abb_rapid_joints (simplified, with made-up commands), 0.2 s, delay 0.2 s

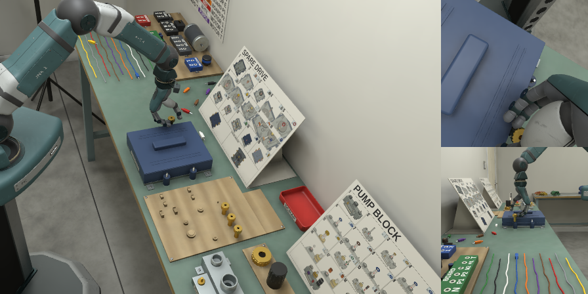R joints -61 44 89 47 -144, 365 476 82, 55 25 -80, -73 -33 -60, 29, tips 15 25 125, 24 68 125, 8 69 125. Torso joints 677. Base. Camera 783 -706 1109, -15 73 -67, 94 31 12
MoveAbsJ [-60.7,44.1,89.1,46.9,-144.0], v10, fine, tool0;
g_MoveTo 28.8;
Set_thumb [14.7,24.7,124.6];
Set_index [24.2,67.9,125.3];
Set_middle [7.6,69.1,125.2];
Set_torso [676.8];
Set_base [0.0,0.0,0.0];

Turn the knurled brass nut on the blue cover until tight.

MoveAbsJ [-62.6,48.7,80.3,51.2,-88.8], v200, fine, tool0;
g_MoveTo 28.4;
Set_thumb [14.9,24.4,124.6];
Set_index [24.2,67.6,125.4];
Set_middle [5.6,68.1,125.2];
